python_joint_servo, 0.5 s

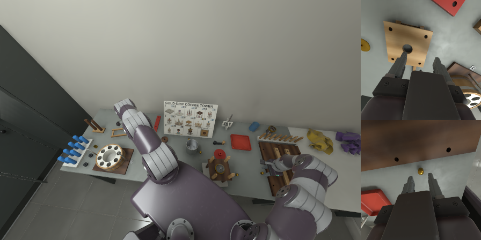R joints 12 87 1 64 0 29 46, 530 -285 59, 0 0 -100, -84 -54 0, 38. L joints 76 78 16 51 0 35 -118, 180 670 82, 0 0 -100, -66 -75 0, 70. Torso joints 879. Base. Head 39 54. Camera -1 48 965, 45 36 -82, 63 -78 0
right.servo_j([0.205, 1.516, 0.009, 1.118, 0.004, 0.500, 0.795])
right.gripper.move(0.038)
left.servo_j([1.329, 1.358, 0.287, 0.889, 0.006, 0.603, -2.057])
left.gripper.move(0.070)
torso.move(0.879)
base.move(0.000, 0.000, 0.000)
head.move(0.676, 0.951)

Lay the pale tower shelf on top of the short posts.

right.servo_j([0.205, 1.516, 0.009, 1.118, 0.005, 0.500, 0.794])
left.servo_j([1.325, 1.555, 0.220, 0.730, 0.005, 0.633, -2.060])
head.move(0.674, 0.952)
